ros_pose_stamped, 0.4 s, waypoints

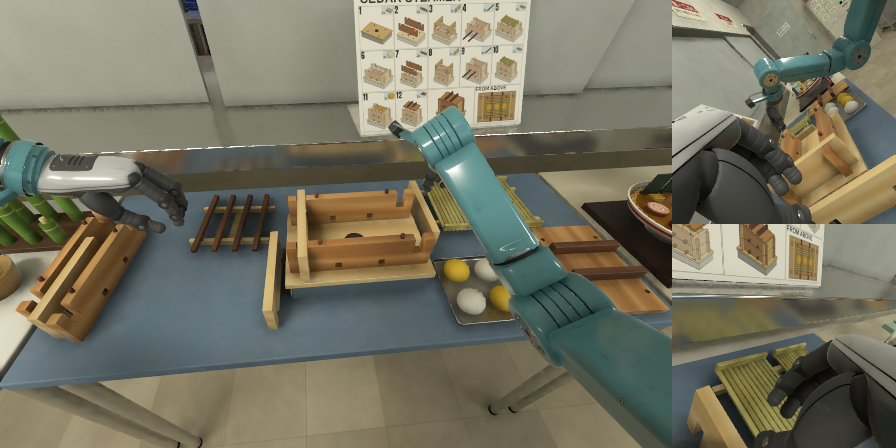R 659 -271 123, 30 6 -95, 46 -88 9, 23, tips 15 28 124, 24 66 125, 6 66 125. L 502 212 207, 8 -40 -91, -18 90 -40, 18, tips 15 -30 124, 24 -63 126, 7 -64 125. Base. Head -5 45. Camera 177 -8 497, 71 -7 -70, -9 -100 0
right_pose: {position: {x: 0.6586, y: -0.2710, z: 0.1234}, orientation: {x: 0.959, y: 0.240, z: 0.152, w: 0.008}}
right_gripper: {position: 0.0227}
right_thumb: {thumb_x: 0.0152, thumb_y: 0.0279, thumb_z: 0.1244}
right_index: {index_x: 0.0236, index_y: 0.0657, index_z: 0.1249}
right_middle: {middle_x: 0.0060, middle_y: 0.0655, middle_z: 0.1255}
left_pose: {position: {x: 0.5018, y: 0.2120, z: 0.2068}, orientation: {x: -0.094, y: 0.974, z: -0.205, w: 0.021}}
left_gripper: {position: 0.0184}
left_thumb: {thumb_x: 0.0147, thumb_y: -0.0301, thumb_z: 0.1244}
left_index: {index_x: 0.0237, index_y: -0.0634, index_z: 0.1258}
left_middle: {middle_x: 0.0066, middle_y: -0.0636, middle_z: 0.1252}
base: {forward: 0.0000, left: 0.0000, turn_left: 0.000}
head: {pan: -0.095, tilt: 0.778}

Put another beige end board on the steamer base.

right_pose: {position: {x: 0.6763, y: -0.2581, z: 0.1106}, orientation: {x: 0.990, y: 0.036, z: 0.134, w: 0.002}}
right_gripper: {position: 0.0225}
right_thumb: {thumb_x: 0.0152, thumb_y: 0.0283, thumb_z: 0.1240}
right_index: {index_x: 0.0236, index_y: 0.0661, index_z: 0.1247}
right_middle: {middle_x: 0.0061, middle_y: 0.0658, middle_z: 0.1255}
left_pose: {position: {x: 0.5020, y: 0.2124, z: 0.2066}, orientation: {x: -0.090, y: 0.974, z: -0.205, w: 0.019}}
left_thumb: {thumb_x: 0.0149, thumb_y: -0.0294, thumb_z: 0.1244}
left_index: {index_x: 0.0237, index_y: -0.0637, index_z: 0.1258}
left_middle: {middle_x: 0.0066, middle_y: -0.0629, middle_z: 0.1251}
base: {forward: -0.0005, left: 0.0008, turn_left: 0.000}
head: {pan: -0.112, tilt: 0.787}
